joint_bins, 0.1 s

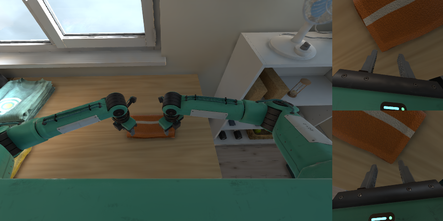R joints 59 23 -86 107 60 -91 43, 459 -24 825, 0 -1 -100, 64 -77 0, 48. L joints 47 45 -71 118 57 -92 31, 453 188 828, 1 1 -100, -59 -81 -1, 48. Torso joints 674. Base. Head 0 54. Camera 128 1 1454, 58 0 -81, 0 -100 0

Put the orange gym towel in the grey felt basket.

127 127 131 125 128 127 137 112 128 127 130 126 128 127 136 111 128 128 128 128 128 128
